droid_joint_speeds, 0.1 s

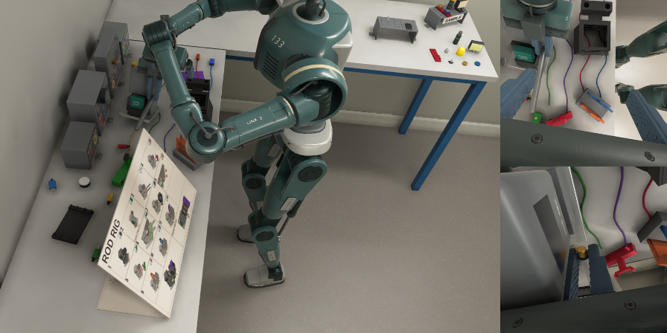R joints 52 40 -60 105 -110 73 163, 471 -89 121, 16 44 -89, -95 32 -2, 13. L joints 83 27 -64 101 -76 91 145, 406 10 315, -15 -43 -89, -94 34 -1, 106. Torso joints 494. Base. Camera 402 1108 1226, -15 -62 -77, -99 12 10

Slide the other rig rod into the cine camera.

[-0.44, 0.84, 0.23, 0.27, 0.47, -0.37, -0.64, 1.00, -0.17, -0.46, -0.26, -0.89, -0.34, -0.20, -0.58, 0.04, -0.001, 0.000, 0.000, 0.00]
